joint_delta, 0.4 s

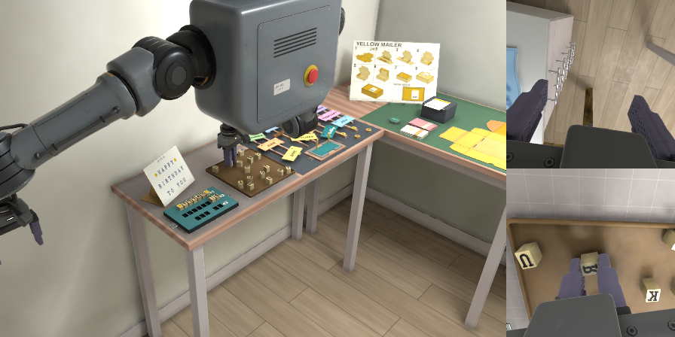R joints 10 7 7 70 -30 -79 9, 468 -308 30, 0 0 -100, 21 -98 0, 19. L joints 1 75 -21 96 -72 -17 96, 338 526 185, 0 0 -100, 0 -100 0, 94. Torso joints 746. Base. Camera -710 743 977, 60 -60 -53, -71 -71 0

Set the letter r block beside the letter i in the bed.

R496493513522490479500482 B500500500
